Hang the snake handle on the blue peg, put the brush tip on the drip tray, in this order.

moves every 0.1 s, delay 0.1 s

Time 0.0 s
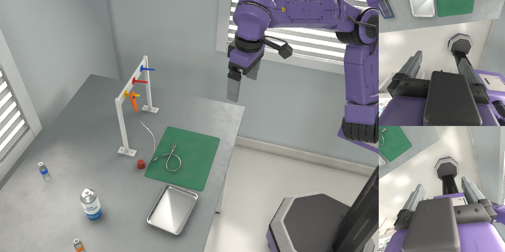C547 R583660527500600500555500583094e652638561 L533656433500600500555500583094e608626461

hold
B502500504
B508500513
B516500526
R497501500 L497501500 B524501539
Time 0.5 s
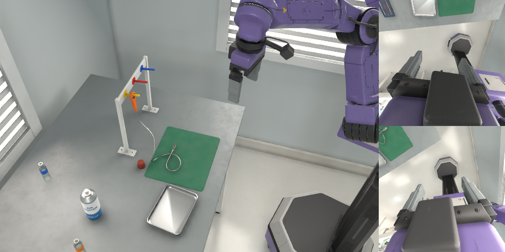C547 R579659526499600500552500585094e646638562 L534655429499600500552500585094e606626460

B531501551
L496502498 B537502560
B542503568
R499500498 B545503574
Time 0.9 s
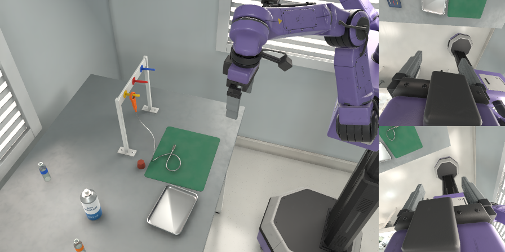C547 R558660516500600500537500593094e618638563 L530656413500600500537500593094e597626456

L501500498 B547503576
B548503577
B547503576
B544503572
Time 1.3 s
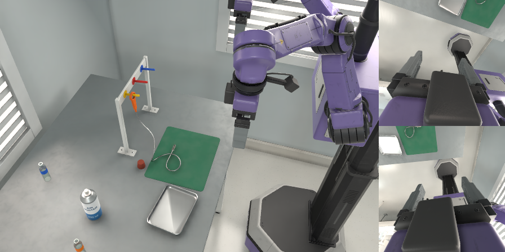C547 R533660497500600500515500599094e582638557 L530656390500600500515500599094e585626448

B540503566
B535502556
L502499500 B529502545
B521501534
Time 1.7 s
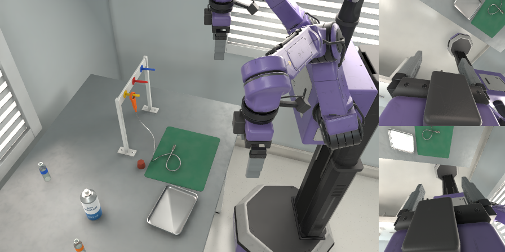C547 R518660479500600500497500600094e556638547 L533656373500600500497500600094e578626440

R502499503 L501499502 B513501522
B506501509
L502499503
hold
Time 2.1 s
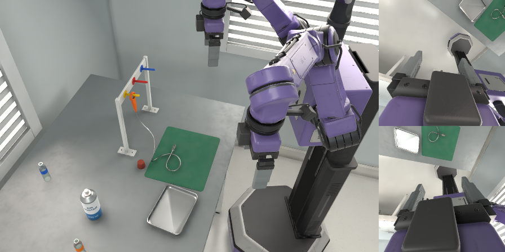C547 R515660475500600500494500600094e550638544 L534656370500600500494500600094e576626438

hold
L499500500
hold
hold
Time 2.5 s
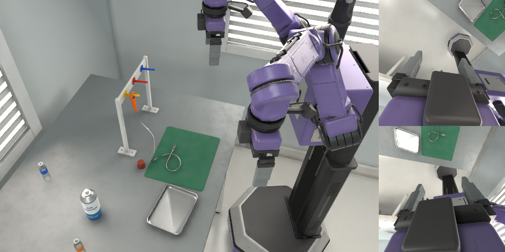C547 R515660475500600500494500600094e550638544 L534656370500600500494500600094e577626438

hold
hold
hold
hold
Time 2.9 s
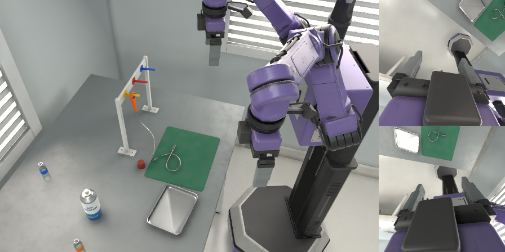C547 R516660475500600500493500600094e550638544 L534656370500600500494500600094e577626438

hold
R491506501500502502462 B500500500
R482514503501503505500
R468525506501506509500
R456533508502508512500
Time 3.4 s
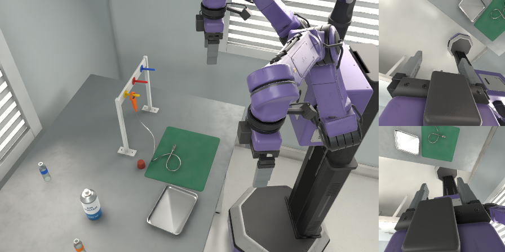C547 R513662476497600500495500600056e548640545 L534656370500600500493500600094e577626438

R447539509501510515500
R443542510502511516500
R442544510502511517500
R442544510502511517500
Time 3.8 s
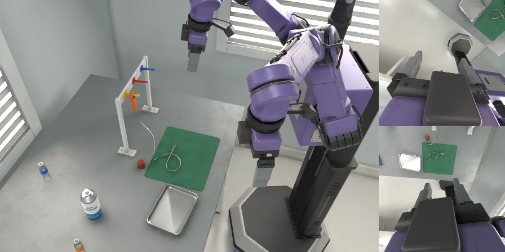C547 R497674478483598503506498600056e542646548 L534656370500600500494500600094e577626438

R442544510502511517500
R441543510502511517500
R441543511502511517500
R442543511502510517500
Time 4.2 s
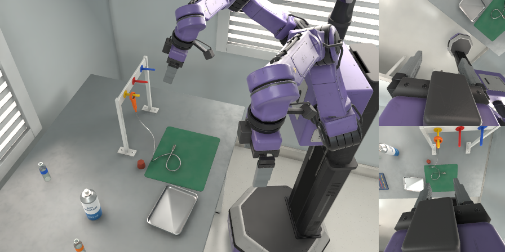C547 R478688481466594509519498598056e537653548 L534656370500600500493500600094e577626438

R445543512501509514500
R449541511501507512500
R459535510
R469527508
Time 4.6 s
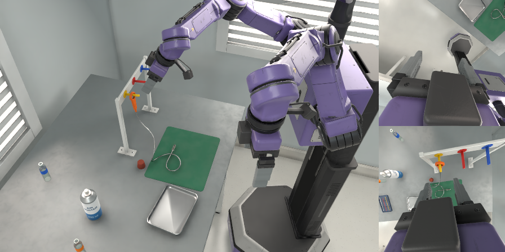C547 R462701485454588514528499596056e533661546 L534656370500600500494500600094e577626438

R482516505
R491508503
hold
hold
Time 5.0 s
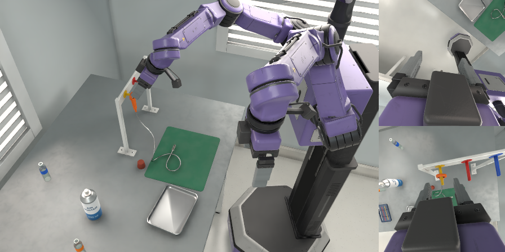C547 R455706486453587515529500596056e532664545 L534656370500600500494500600094e577626438

hold
hold
R496507501
R492515502
R488522504
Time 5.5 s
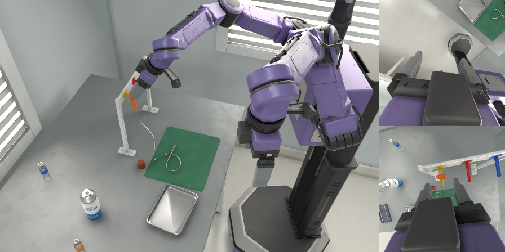C547 R455707487452587515529500596056e531665545 L534656370500600500494500600094e577626438

R486525504e493519498
R486525504
R488522504
R492515503
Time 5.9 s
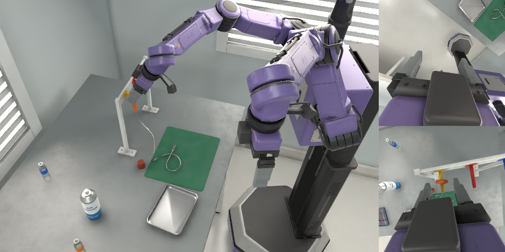C547 R451715488453587515529500596056e530671545 L534656370500600500493500600094e577626438

hold
hold
R500500500500500500460
R500500500500500500460
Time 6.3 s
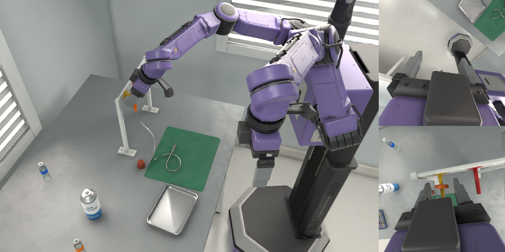C547 R449717488452587515529500596056e529672545 L534656370500600500494500600094e577626438

R500500500500500500460
R500500500500500500490
R500500500500500500490
R500500500500500500490
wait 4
R506496498
R513493496
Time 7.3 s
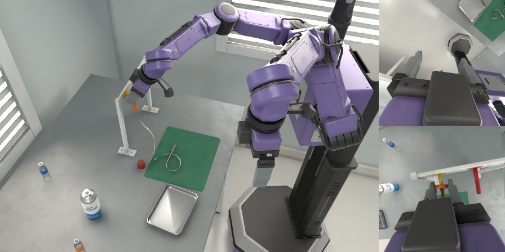C547 R449717488452587515529500596031e529672545 L534656370500600500494500600094e577626438

R525490493
R535491492
R542492500
R543494513
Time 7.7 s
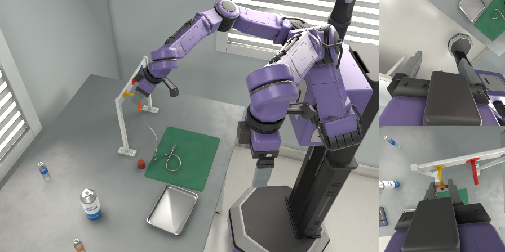C547 R457715486452586514529500596031e530668549 L534656370500600500494500600094e577626438

R537496534
R531498553
R526500566
R523501570
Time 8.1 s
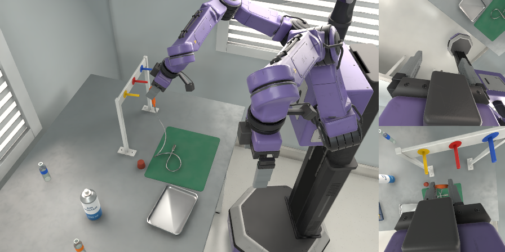C547 R468713496452586514529500596031e533664566 L534656370500600500494500600094e577626438

R517501566e522503562
R510501559e520506551
R497502543
R487503528
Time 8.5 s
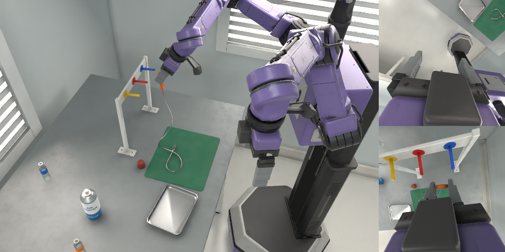C547 R473714516452587514529501596031e540665583 L534656371500600500494500600094e577626438

R486503515
hold
hold
R499500501
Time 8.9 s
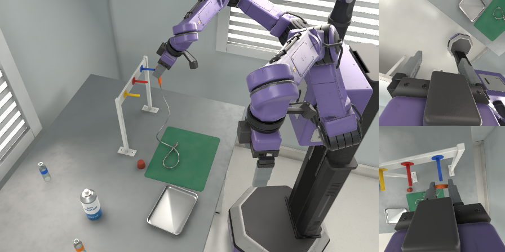C547 R469715521453587515529500596031e540666585 L534656370500600500493500600094e577626438

hold
hold
hold
hold
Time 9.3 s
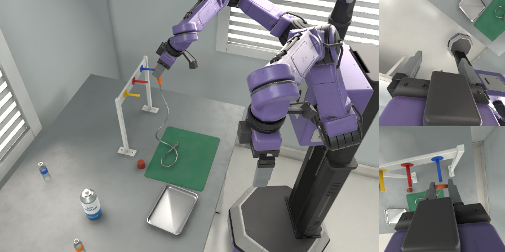C547 R469715522452587515529500596031e540666585 L534656370500600500493500600094e577626438

hold
hold
hold
hold
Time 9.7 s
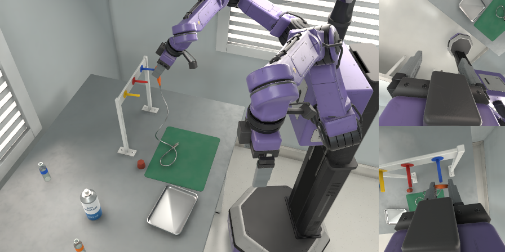C547 R469715522452587515529500596031e540666585 L534656370500600500494500600094e577626438

hold
R493501502
R485502504
R478503507
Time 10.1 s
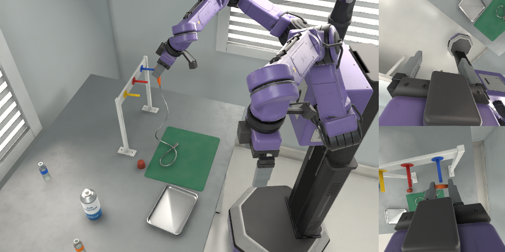C547 R468715522452587515529500596031e539666584 L534656370500600500494500600094e577626438

R475504507
R478506506
R484507505500500501525
R491506503
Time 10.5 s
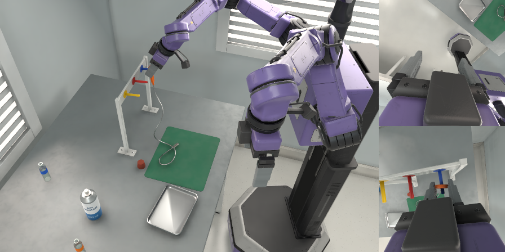C547 R461716524453587515529500596036e538668582 L534656370500600500494500600094e577626438

hold
hold
hold
hold
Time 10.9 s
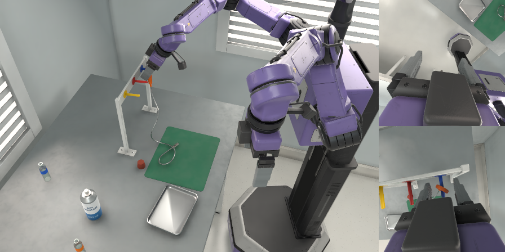C547 R459717524452587515529500596056e538668582 L534656370500600500494500600094e577626438

hold
Le504498498
Le512494494
Le520491490
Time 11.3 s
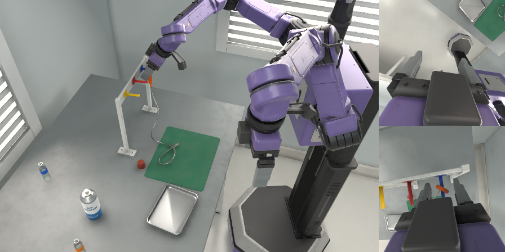C547 R459718524452587515529500596056e538668582 L534656370500600500494500600094e578626438

L500500500500500500460e525489486
R505496499 L498505503500501500460e521491491
R512490496 L495513508500502500460
R523482494500499499500 L490526517500505500473
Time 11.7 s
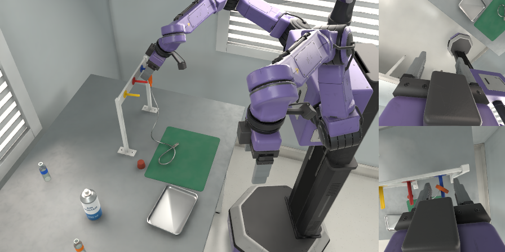C547 R460717524452587515529500596056e538668583 L534657371500600500494500600052e584623435

R533475492 L485538525500507500500
R543471494500495497500 L482548531500508500500
R551470497500491494500 L480553533500509500500e498506525
R558472502499487490500 L479556534500510500500e502504519
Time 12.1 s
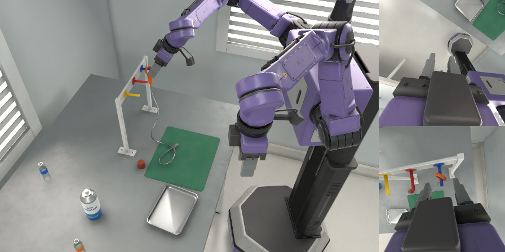C547 R470710522453587513527500596056e542663586 L529669378500600500501500600034e583624442

R563473505499484488500 L479557535500510500500e506501511
R566474507499483486500 L479558536500510500500e504501508
R567474508499481485500 L479558536500510500500e502500503
R565475509499481485500 L479558536500510501500e499500500
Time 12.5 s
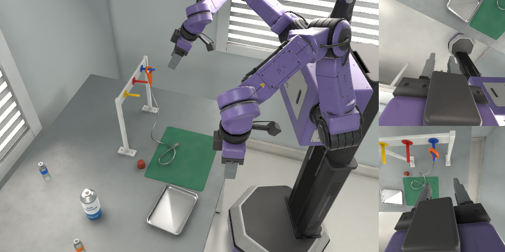C547 R489701523462592505510499599056e551660595 L522687389501600500511500599034e584625445

R563477508499482486500 L478558536500510501500e497500494
R555480507499485488500 L478558536500510501500e494500489
R544484505500488490500 L478558536500510500500e489502488
R529489504500492493500 L478558536500510500500e484503486
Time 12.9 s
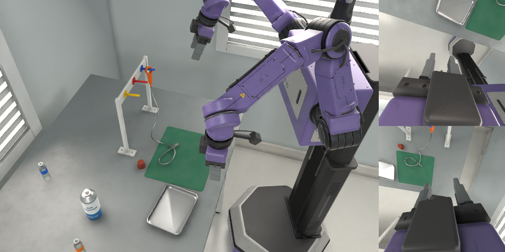C547 R508694526474597498492500600056e558659601 L515705400500600500522500598034e582625443

R516494502500495495500 L478558536500510501500e478506488
L477558535501509501500e474510493
L478558535501508501500e470513493
L478559534500507501500e467517493
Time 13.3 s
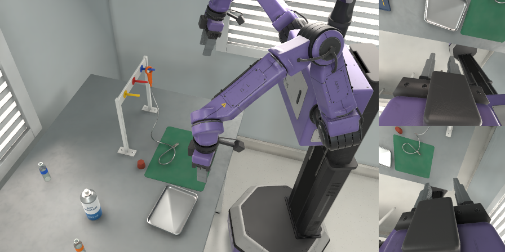C547 R513692527479598497486500599056e559659602 L509723411501600500532500595034e574628440

L479559534500506501500e465521496
L480561533500505501500e463524495
L480561532e462528496
L481560531501502501500e462531500
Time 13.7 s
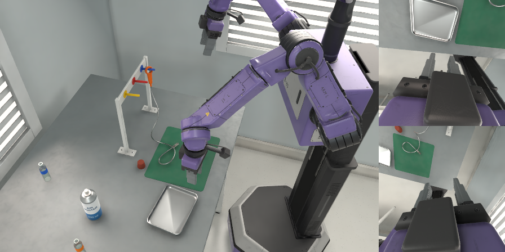C547 R513692527479598497486500599056e559659602 L502742421500600499539500592034e563635439

L482559529e464534503
L485551525e469531500
L488541519e476526498
L491527513e484518498
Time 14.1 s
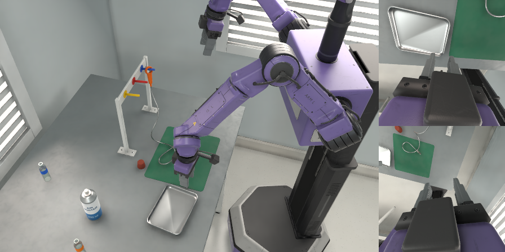C547 R513692527480598497486500599056e559659602 L497759430500600500540500592034e553644439

Le491511499
L498506503500500500500
hold
hold
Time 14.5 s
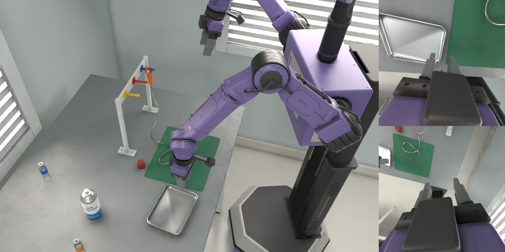C547 R513692527480598497486500599056e559659602 L495765433500600500540500592034e551647439

hold
L500511500500500500492
L499521499
L499530499
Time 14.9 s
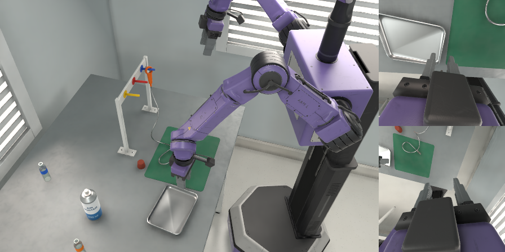C547 R513692527479598497486500599056e559659602 L495767433500600500540500592026e549649439

L500532499
L500529500
L500524500
L500516500
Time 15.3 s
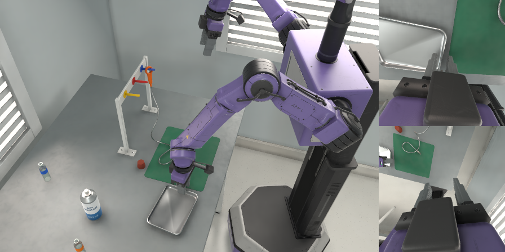C547 R513692527480598497486500599056e559659602 L495776433501600500540500592026e545655438

hold
hold
L500501500500500500474
hold
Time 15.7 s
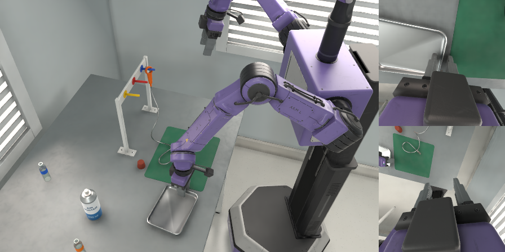C547 R513692527480598497486500599056e559659602 L495778433500600500540500592017e544656438

hold
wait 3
L500496502
L500492506
L500492514
